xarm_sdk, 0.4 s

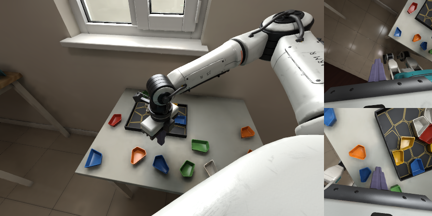R 363 -150 67, 1 0 -100, 36 -93 1, 0. L 326 297 320, 0 0 -100, 0 -100 0, 0. Base. Head -28 46. Camera 141 -38 515, 62 -33 -72, -47 -88 0
right.set_servo_cartesian([362.8, -150.3, 67.2, 179.7, -0.4, 21.0])
right.set_gripper_position(0)
left.set_servo_cartesian([325.7, 296.6, 320.4, 179.9, 0.0, 0.1])
left.set_gripper_position(0)
base.move(0.0, 0.0, 0.0)
head.move(-27.9, 45.9)

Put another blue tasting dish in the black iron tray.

right.set_servo_cartesian([308.8, -118.6, 58.3, 180.1, 0.0, 0.9])
right.set_gripper_position(7)
left.set_servo_cartesian([325.7, 296.7, 321.0, 179.9, 0.0, 0.0])
left.set_gripper_position(2)
base.move(0.1, 0.0, 0.0)
